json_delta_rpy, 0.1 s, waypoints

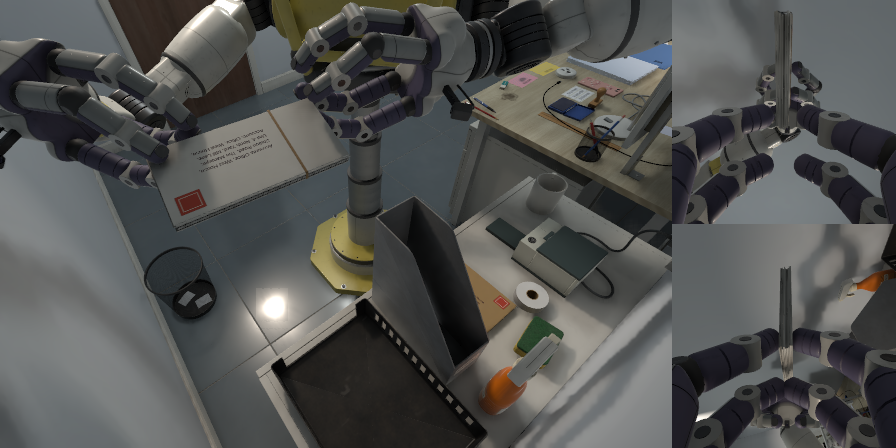R 843 -69 542, 6 99 -16, -19 -15 -97, 7, tips 29 -14 234, 29 19 234, -29 10 233, -29 -9 233. L 698 75 541, 58 -81 -1, 21 14 97, 23, tips 29 25 233, 29 -24 233, -29 -24 233, -29 24 233. Camera 1134 241 796, -61 -21 -76, -26 96 -6

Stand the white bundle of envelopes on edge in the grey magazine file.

{"right": {"position": {"x": -1.1, "y": 0.0, "z": 0.2}, "rotation": {"roll": -0.1, "pitch": -0.1, "yaw": -0.1}, "grip": 0.00, "thumb": {"thumb_x": 0.2, "thumb_y": 21.2, "thumb_z": -9.9}, "index": {"index_x": 0.0, "index_y": -31.2, "index_z": -14.2}, "middle": {"middle_x": 0.0, "middle_y": -28.8, "middle_z": -15.0}, "ring": {"ring_x": 0.0, "ring_y": 28.8, "ring_z": -14.9}}, "left": {"position": {"x": 6.2, "y": -10.8, "z": -1.5}, "rotation": {"roll": 0.4, "pitch": -0.5, "yaw": -0.4}, "grip": 0.08, "thumb": {"thumb_x": 0.0, "thumb_y": -1.8, "thumb_z": -0.2}, "index": {"index_x": 0.0, "index_y": 1.1, "index_z": -0.4}, "middle": {"middle_x": 0.0, "middle_y": 0.9, "middle_z": 0.2}, "ring": {"ring_x": 0.0, "ring_y": -2.1, "ring_z": -0.4}}}
